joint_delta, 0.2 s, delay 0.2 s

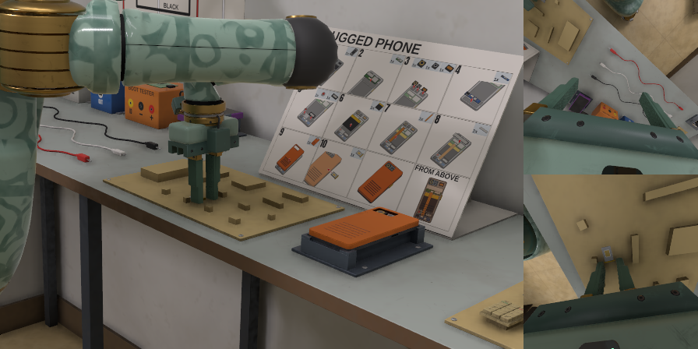R joints 103 30 -102 110 -125 97 -40, 463 -110 14, 0 -4 -100, 100 1 0, 22. L joints 149 44 -111 97 164 -121 114, 486 242 307, 0 -1 -100, -40 92 -1, 110. Torso joints 221. Camera -375 -1072 429, 68 68 -29, 71 -70 4

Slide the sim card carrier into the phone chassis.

R498499499499498499501493
